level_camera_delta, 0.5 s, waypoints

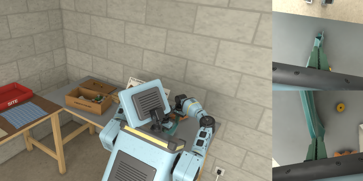R 380 1017 1390, 0 100 1, -78 -1 62, 2. L 248 1020 1231, 0 100 0, -78 0 62, 2. Base. Camera 1137, 3 48 88, 100 -6 0

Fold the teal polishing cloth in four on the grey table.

R518530485504500505503 L520530485505500505502 B500500500
